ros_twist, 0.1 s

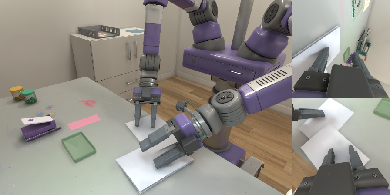R 570 0 777, 52 46 -72, 66 -75 0, 42. L 669 138 802, 76 -42 -50, 44 -24 87, 66. Camera 920 390 1151, -60 -65 -47, -74 67 1

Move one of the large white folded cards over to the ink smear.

right_twist: {linear: {x: -0.001, y: 0.000, z: -0.022}, angular: {x: 0.00, y: 0.00, z: 0.00}}
right_gripper: {position: 0.042}
left_twist: {linear: {x: -0.001, y: 0.005, z: -0.017}, angular: {x: 0.00, y: 0.00, z: 0.00}}
left_gripper: {position: 0.066}
